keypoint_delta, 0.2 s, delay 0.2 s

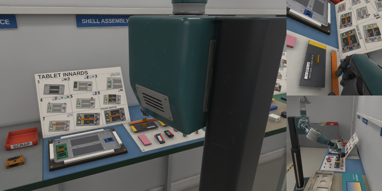R 50 493 1018, 0 100 0, -100 0 1, 22, tips 16 21 106, 17 72 108, 6 44 74, -10 40 66, -21 40 59. Base. Camera 530, 0 35 94, 100 0 0

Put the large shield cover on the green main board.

R547500542502500513496500486t500500500i500499499m500500500r500500500l499500500 B500500500
